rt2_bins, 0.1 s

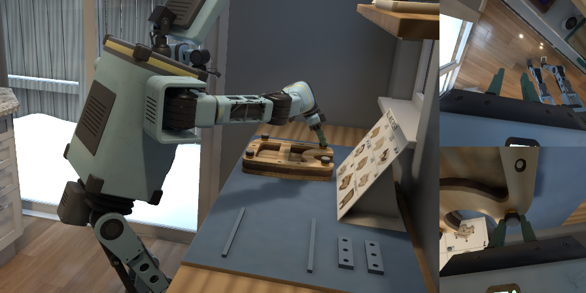R 717 -149 96, 39 -31 -87, 63 78 1, 31. L 404 325 156, 0 0 -100, -37 -93 -1, 35. Base. Camera -507 -1392 638, 49 81 -33, 86 -50 5

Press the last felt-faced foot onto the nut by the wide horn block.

0 128 128 130 128 128 128 255 128 128 128 128 128 128 173 128 128 128
